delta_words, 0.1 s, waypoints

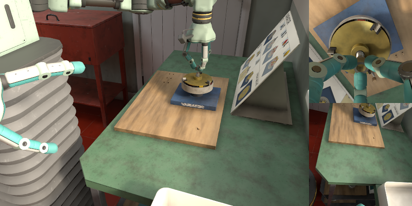R -183 208 361, 48 45 76, 78 18 -60, 142, tips 0 -82 147, 71 41 147, -71 41 147. L 142 358 821, 0 100 0, -96 0 29, 13, tips 0 15 145, 12 -7 146, -13 -8 146. Base. Camera 1323, -1 52 85, 100 3 0

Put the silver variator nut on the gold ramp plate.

R right 0 tipaway 0 L down 6 cw 1 close 11t500486492i480513487m520511487 B500500500
